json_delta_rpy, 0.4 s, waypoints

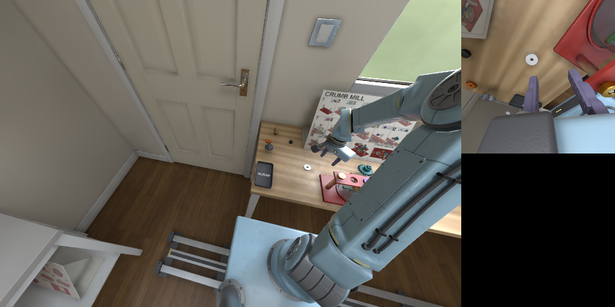R 485 -104 122, 0 -1 -100, -70 -72 0, 44. Base. Camera 12 201 660, 58 14 -80, 23 -97 0

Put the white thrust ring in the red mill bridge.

{"arm": {"position": {"x": 24.3, "y": 39.1, "z": -83.6}, "rotation": {"roll": 0.1, "pitch": -0.2, "yaw": 0.0}}}
